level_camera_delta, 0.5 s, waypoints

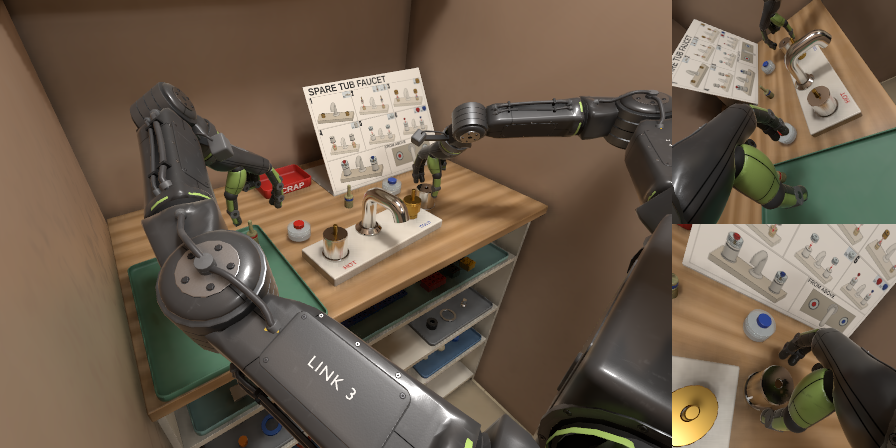R 228 444 807, 1 100 -1, -26 1 96, 66, tips 15 6 124, 24 88 125, 6 88 125, -10 40 66, -21 39 59. L -148 344 544, 1 100 0, -69 1 -72, 68, tips 15 -5 124, 24 -88 126, 6 -89 125, -10 -40 66, -21 -39 59. Base. Camera 505, -1 57 82, 100 1 0

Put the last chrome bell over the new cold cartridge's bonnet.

R501522500500500500499t500499500i500500500m500500500r500500500l500500500 L500500500500500500501t500500500i500500500m500500500r500500499l500499500
